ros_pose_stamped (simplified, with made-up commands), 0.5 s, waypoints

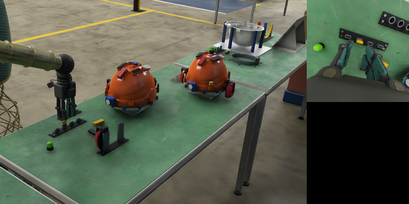R 585 -412 94, 0 0 -100, 58 82 0, 38. Base. Camera 949 -1878 875, 1 90 -43, 100 1 5
pose: {position: {x: 0.5846, y: -0.4118, z: 0.0938}, orientation: {x: 0.304, y: 0.953, z: -0.002, w: 0.001}}
gripper: {position: 0.0380}
base: {forward: 0.0000, left: 0.0000, turn_left: 0.000}

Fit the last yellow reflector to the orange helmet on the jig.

pose: {position: {x: 0.5846, y: -0.4118, z: 0.0536}, orientation: {x: 0.303, y: 0.953, z: -0.002, w: 0.000}}
base: {forward: -0.0001, left: 0.0000, turn_left: 0.000}
